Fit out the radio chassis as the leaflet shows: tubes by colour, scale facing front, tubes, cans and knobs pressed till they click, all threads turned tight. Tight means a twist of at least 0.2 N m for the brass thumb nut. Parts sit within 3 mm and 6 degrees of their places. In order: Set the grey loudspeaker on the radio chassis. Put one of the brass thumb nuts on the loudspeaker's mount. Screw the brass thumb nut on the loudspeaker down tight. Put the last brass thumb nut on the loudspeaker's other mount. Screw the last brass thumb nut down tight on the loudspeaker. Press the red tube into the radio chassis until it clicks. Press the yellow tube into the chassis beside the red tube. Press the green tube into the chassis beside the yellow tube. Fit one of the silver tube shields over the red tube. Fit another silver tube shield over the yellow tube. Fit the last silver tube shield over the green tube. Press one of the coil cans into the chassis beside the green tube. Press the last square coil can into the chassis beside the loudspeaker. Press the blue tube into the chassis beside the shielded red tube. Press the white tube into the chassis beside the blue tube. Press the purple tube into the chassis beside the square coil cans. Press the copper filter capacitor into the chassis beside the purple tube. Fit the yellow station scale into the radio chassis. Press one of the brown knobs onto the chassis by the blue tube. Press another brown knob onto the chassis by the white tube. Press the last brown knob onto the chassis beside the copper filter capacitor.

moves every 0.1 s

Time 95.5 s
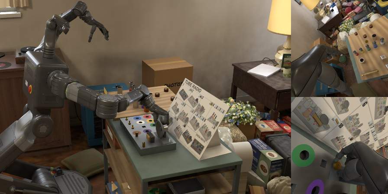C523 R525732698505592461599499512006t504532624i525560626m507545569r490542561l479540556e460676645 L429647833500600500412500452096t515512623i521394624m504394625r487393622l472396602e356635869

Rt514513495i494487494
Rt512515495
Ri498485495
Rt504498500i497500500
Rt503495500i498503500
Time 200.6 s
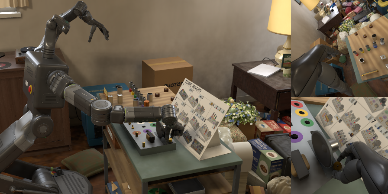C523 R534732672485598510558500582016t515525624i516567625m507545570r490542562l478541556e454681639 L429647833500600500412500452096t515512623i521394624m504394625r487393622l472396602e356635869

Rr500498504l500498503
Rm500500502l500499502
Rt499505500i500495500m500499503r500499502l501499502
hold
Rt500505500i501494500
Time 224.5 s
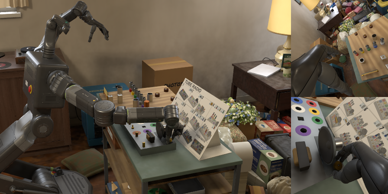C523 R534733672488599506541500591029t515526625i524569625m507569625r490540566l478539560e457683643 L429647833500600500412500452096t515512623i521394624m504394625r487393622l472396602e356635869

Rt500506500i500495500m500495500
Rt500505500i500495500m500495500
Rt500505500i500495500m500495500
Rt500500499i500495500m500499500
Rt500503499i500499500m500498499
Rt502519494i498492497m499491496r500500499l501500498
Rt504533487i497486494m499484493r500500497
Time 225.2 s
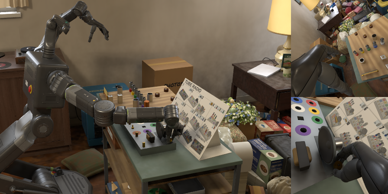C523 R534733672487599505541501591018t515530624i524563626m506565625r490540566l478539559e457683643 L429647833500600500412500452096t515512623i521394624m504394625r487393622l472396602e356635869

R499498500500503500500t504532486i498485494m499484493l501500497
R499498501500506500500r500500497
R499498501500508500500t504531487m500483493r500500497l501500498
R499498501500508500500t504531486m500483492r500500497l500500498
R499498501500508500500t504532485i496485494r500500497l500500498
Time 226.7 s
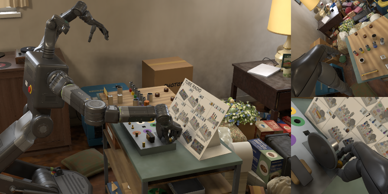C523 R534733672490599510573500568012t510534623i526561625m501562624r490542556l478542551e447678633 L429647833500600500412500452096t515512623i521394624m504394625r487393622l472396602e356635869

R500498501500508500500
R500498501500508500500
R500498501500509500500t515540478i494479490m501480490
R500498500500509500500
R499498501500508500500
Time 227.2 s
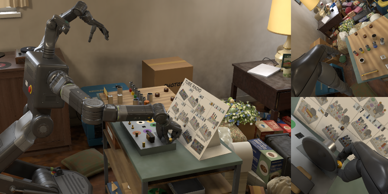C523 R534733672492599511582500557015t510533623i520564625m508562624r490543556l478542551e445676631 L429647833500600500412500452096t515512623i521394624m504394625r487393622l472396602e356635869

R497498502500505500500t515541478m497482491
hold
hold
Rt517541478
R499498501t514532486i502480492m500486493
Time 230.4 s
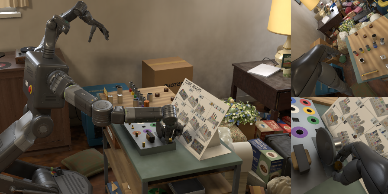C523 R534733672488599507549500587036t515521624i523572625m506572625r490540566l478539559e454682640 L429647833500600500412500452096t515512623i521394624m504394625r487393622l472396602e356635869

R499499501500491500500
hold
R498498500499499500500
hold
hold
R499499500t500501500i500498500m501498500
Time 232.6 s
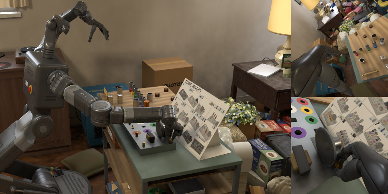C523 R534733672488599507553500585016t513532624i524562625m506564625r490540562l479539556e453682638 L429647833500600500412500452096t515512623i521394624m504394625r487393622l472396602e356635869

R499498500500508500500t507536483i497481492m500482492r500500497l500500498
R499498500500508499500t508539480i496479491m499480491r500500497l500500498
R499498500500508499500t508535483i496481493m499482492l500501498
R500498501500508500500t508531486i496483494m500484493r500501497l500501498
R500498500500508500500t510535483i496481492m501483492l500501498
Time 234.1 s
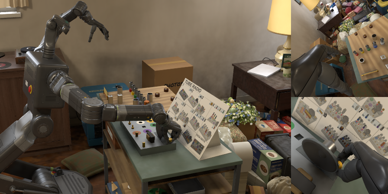C523 R534733672493599512584499554015t509533623i520563626m506562625r489543556l478542551e444675631 L429647833500600500412500452096t515512623i521394624m504394625r487393622l472396602e356635869

R499498501500502500500
Rt517541478i500475489m499482491
hold
Rt514532486i501479491m500486493
Rt505512497i503491498m501496498
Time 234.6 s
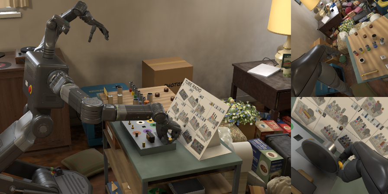C523 R534733672493599512584500553016t509532624i517563625m505562624r489543556l478542551e444675631 L429647833500600500412500452096t515512623i521394624m504394625r487393622l472396602e356635869

Rt499500500i501500500m501501500
Rt499499500i501501500m500502500
Rt500499500i500502500m500502500
Rt501499500i500502500m500502500
Rt502494500i500505500m500505500r500499501l500499501
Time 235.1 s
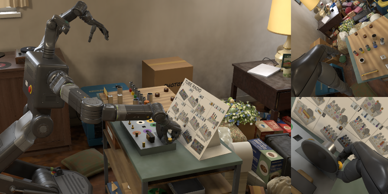C523 R534733672493599512585500553022t508529624i519566626m506566625r489543556l478542551e444675631 L429647833500600500412500452096t515512623i521394624m504394625r487393622l472396602e356635869

Rt505489500i501509500m500508501r500499502
Rt505491500i503505499m501506500r500498506l501498505
Rt504497500i504502499r500499504l501499503
Ri503500500r501497504l501499505
Rr500499505l500499504
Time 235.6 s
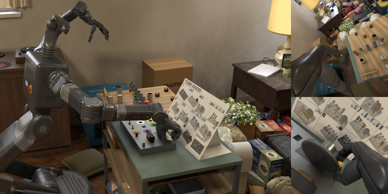C523 R534733672493599512585500553037t514521624i523573625m507572625r490539562l479539556e444675631 L429647833500600500412500452096t515512623i521394624m504394625r487393622l472396602e356635869

Rt501501500l500499504
Rr500501503
hold
hold
R499499500500497500500
R499498500500493500500
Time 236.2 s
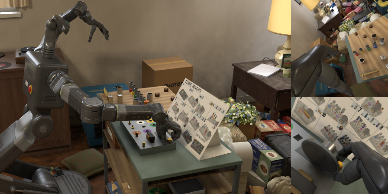C523 R534733672493599512584500554036t515521624i523573626m507572625r490540566l478539559e444675631 L429647833500600500412500452096t515512623i521394624m504394625r487393622l472396602e356635869

R499498500500489500500
R499499500499486500500
R499499501500485500500
R499498501500485500500
R499498500500485500500
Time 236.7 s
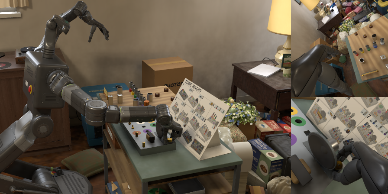C523 R534733672490599509568500573036t515521624i523573626m507572625r490540566l478539559e449679634 L429647833500600500412500452096t515512623i521394624m504394625r487393622l472396602e356635869

R499498500500485500500
R499498501500484500500
R499498501499484500500
R499499501499485500500
R499498501500486500500
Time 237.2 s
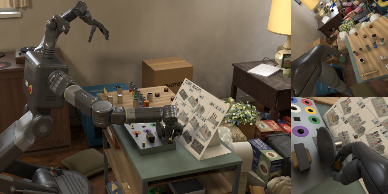C523 R534733672488599506544500590036t515521624i523573626m507572625r490540566l478539559e455683641 L429647833500600500412500452096t515512623i521394624m504394625r487393622l472396602e356635869

R499498500500488500500
R499499500500491500500
hold
R499498500499499500500
R499498500
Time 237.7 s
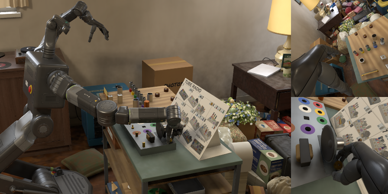C523 R534733672487599504532500595036t515521624i523573626m507572625r490540566l478539559e459685646 L429647833500600500412500452096t515512623i521394624m504394625r487393622l472396602e356635869

hold
hold
hold
R499498501501500500500t500504501i500495500m500496501
hold
Rt500504500i500494500m500495500
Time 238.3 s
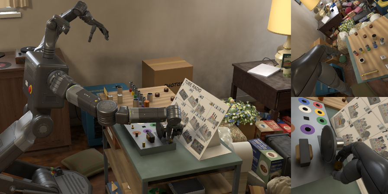C523 R534733672487599505532500595030t515524625i523569626m507570626r490540566l478539559e459685646 L429647833500600500412500452096t515512623i521394624m504394625r487393622l472396602e356635869

Rt500506500i500494500m500494500
Rt500506500i500494500m500494500
Rt500505500i500494500m500494500
Rt500500499i500494500m500494500
Rt501510497i499496498m499495498
Rt503527490i498489495m499488494r500500498l501501498
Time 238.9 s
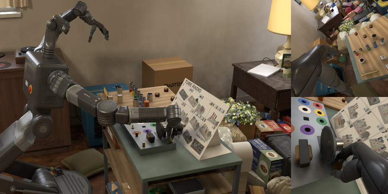C523 R534733672487599505532500595019t515528625i524561626m506563626r490540566l478539559e459685646 L429647833500600500412500452096t515512623i521394624m504394625r487393622l472396602e356635869

R498499499500504500500t505541481i497482492m499482490r500500497
R498498500500508500500t505543478i497480491m499480489r500500497l501501497
R499498500500509500500r500500497
R499498500500510500500m498479489r500500497l500500498
R499498500500510500500r500500497l500500498
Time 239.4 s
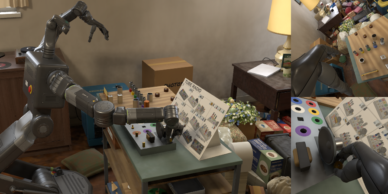C523 R534733672487599506544500590015t514532624i524560625m505563625r490540562l479540556e456684642 L429647833500600500412500452096t515512623i521394624m504394625r487393622l472396602e356635869

R500498500500510500500i496481492r500500497l500500498
R500498501500510500500
R499498501500510499500t508539479i495479491r500501497l500501498
R499498501500510499500
R500498501500510500500
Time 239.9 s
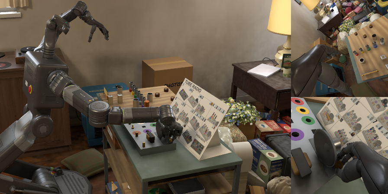C523 R533733672489599508559500581013t511533623i522561625m501561624r490541558l479541553e451681637 L429647833500600500412500452096t515512623i521394624m504394625r487393622l472396602e356635869

R500498500500511500500r499501499l500501498
R500498500500511500500
R501498499500510500500
R501498499500510499500t513539480m504480490r500502499
R501498499500511499500
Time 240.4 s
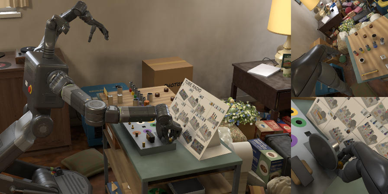C523 R533733673489599510571500571013t508533623i522560625m501562624r490542557l478542551e447678633 L429647833500600500412500452096t515512623i521394624m504394625r487393622l472396602e356635869

R501498499500511500500t515540479
R501498499500511500500
R501499498500511499500t517539480m503478489
R501498498500511499500
R501498498499511500500t519539480
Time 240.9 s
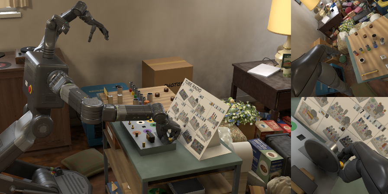C523 R533733673492599512583500555013t505533622i522559625m502563625r490543556l478542551e444675631 L429647833500600500412500452096t515512623i521394624m504394625r487393622l472396602e356635869

hold
Rt520540479i498480491
R501498497500502500500
R501498498t521540479i497480490m503477488
Ri494480489
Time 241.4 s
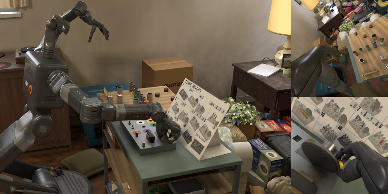C523 R534733672493599512587500550011t509534623i528557624m504563625r490543556l478542551e444675630 L429647833500600500412500452096t515512623i521394624m504394625r487393622l472396602e356635869

Rt514530487i492483492m501482492
Rt503511497i496494498m497492497
Rt499500500i501498500m497500500
Rt500499500i501500500m499501500
Ri501501500m499502500
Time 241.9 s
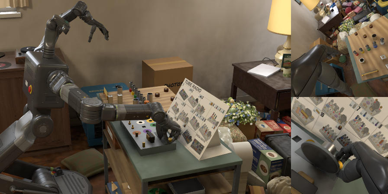C523 R534733672493599512587500550016t507531623i527559625m503564625r490543556l478542551e444675630 L429647833500600500412500452096t515512623i521394624m504394625r487393622l472396602e356635869

Rt501499499i501502499m499502499
Rt502494500i500506500m499505500r500499501l500499501
Rt506489500i499513499m501510500r500500503
Rt506491501i498512500m503507500r500499504l500499504
Rt505496501i497506500m503503500r500497505l501499503
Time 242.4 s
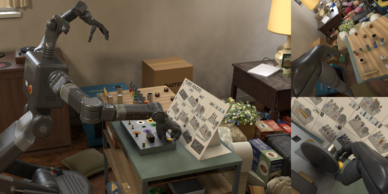C523 R534733672493599512587500549036t512521623i526572624m504573625r490543559l478541552e444675630 L429647833500600500412500452096t515512623i521394624m504394625r487393622l472396602e356635869

Ri498501501m502499500r500498506l501499506
hold
Ri499499500r500501503l500499504
Rr500500502l500500502
hold
hold
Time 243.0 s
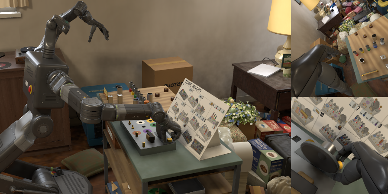C523 R534733672493599512587500549036t514521624i524572625m506572625r490541566l478539559e444675630 L429647833500600500412500452096t515512623i521394624m504394625r487393622l472396602e356635869

R499488500
R499476500
R499462500
R498452501
R497447505
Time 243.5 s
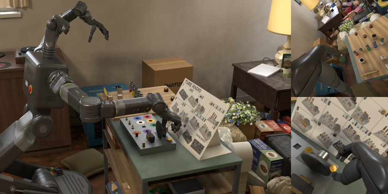C523 R534721672493599512587500549036t514521624i524572625m506572625r490540566l478539559e443673630 L429647833500600500412500452096t515512623i521394624m504394625r487393622l472396602e356635869

R496450512500499500500
R491466528499497499500
R486484543499495499500e508502505
R484496552499494500500e511504508
R483499553499494500500
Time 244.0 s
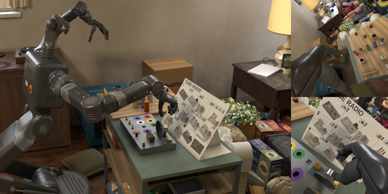C523 R529704689493599511584500555036t514521624i524572625m506572625r490540566l478539559e447673632 L429647833500600500412500452096t515512623i521394624m504394625r487393622l472396602e356635869

R483502553499494499500
R483502552499494499500
R483501552500494499500
R483501553500494499500
R483501553499494499500
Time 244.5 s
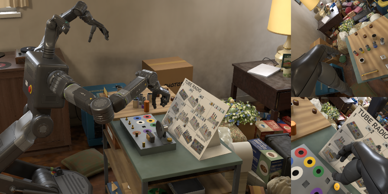C523 R520705717494599508577500564036t514521624i524572625m506572625r490540566l478539559e456679641 L429647833500600500412500452096t515512623i521394624m504394625r487393622l472396602e356635869

R483502553499494500500e522508526
R483502552499495500500e522508529
R483501552500495499500
R483502553500494499500
R483501552499494499500
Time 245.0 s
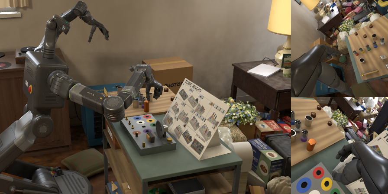C523 R512707746494600506570500571036t514521624i524572625m506572625r490540566l478539559e468685657 L429647833500600500412500452096t515512623i521394624m504394625r487393622l472396602e356635869

R483501553499494499500
R483502552500494499500
R483502552500494499500
R483502552499494498500e512501544
R483501553499494498500e510499545
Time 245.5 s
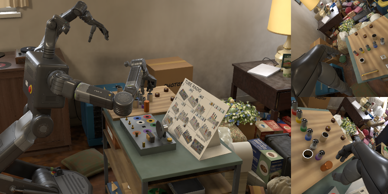C523 R503709774495600503562501579036t514521624i524572625m506572625r490540566l478539559e476688681 L429647833500600500412500452096t515512623i521394624m504394625r487393622l472396602e356635869

R483501552500495499500e507500546
R483502552500495499500e504501547
R484502551500494499500e501499546
R483501552500494499500
R483502551500495498500
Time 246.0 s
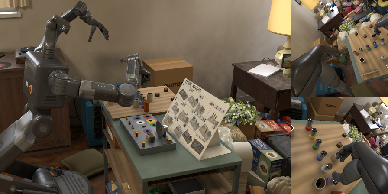C523 R495710802496600502553501585036t514521624i524572625m506572625r490540566l478539559e478687706 L429647833500600500412500452096t515512623i521394624m504394625r487393622l472396602e356635869

R483502551500494498500
R484502551500494499500
R484501551500494499500
R484501551501495498500
R484502550501495498500
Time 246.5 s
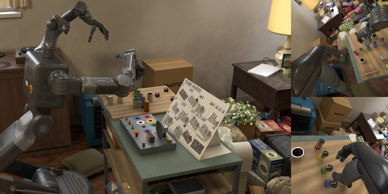C523 R486712831498600500544501590036t514521624i524572625m506572625r490540566l478539559e471684733 L429647834500600500412500452096t515512623i521394624m504394625r487393622l472396602e356635869

R483503550500494499500e475483547
R484505548500494499500e473475544
R486507544501495498500e470476541
R492512528e478487528
R497515512e489497513
